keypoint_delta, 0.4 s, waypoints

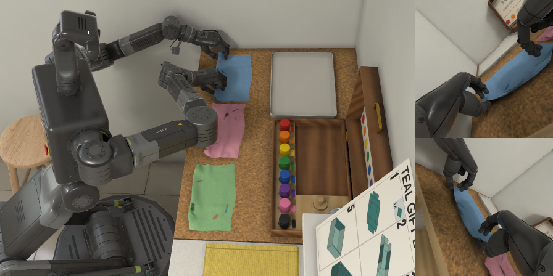R -80 1407 1397, 39 92 3, 79 -35 50, 16, tips 15 32 124, 24 63 125, 7 63 125, -10 41 62, -22 40 54. L -64 1408 1575, 42 91 4, -90 41 15, 14, tips 15 -35 125, 23 -66 125, 6 -62 126, -10 -42 59, -22 -41 53. Base. Camera 1433, -6 77 64, 100 8 0

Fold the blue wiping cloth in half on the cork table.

R500498500477509489512496510t500488500i500510500m500510500r500500503l500499505 L500499501473511503517493496t499515500i500492500m500489500r500501504l500501504 B500500500
